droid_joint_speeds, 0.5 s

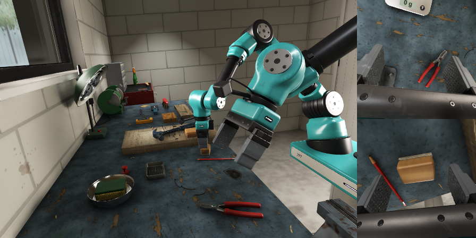R joints -11 39 105 -27 45 52, 618 -188 58, -3 1 -100, -35 -94 0, 92. L joints -5 22 109 -60 27 52, 686 298 242, 56 7 -82, 8 -100 -3, 94. Camera 849 689 441, -13 -95 -29, -98 16 -8

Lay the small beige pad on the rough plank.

[0.04, 0.08, 0.07, -0.09, -0.14, 0.08, 0.45, 0.00, 0.00, 0.00, 0.00, 0.00, 0.00, 0.00]
